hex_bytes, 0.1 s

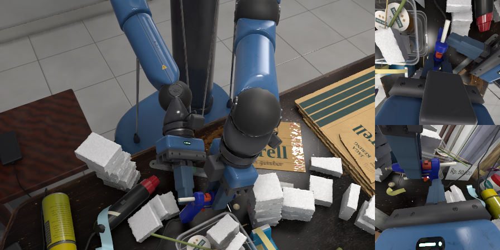R -3 645 335, 11 31 -94, -81 -52 -27, 0. L 57 629 328, -22 96 -15, -34 7 94, 21. Camera 703, 0 78 63, 100 0 0

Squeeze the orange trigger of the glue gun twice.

7DE7FF804800800800FF3800800800800800800FFD
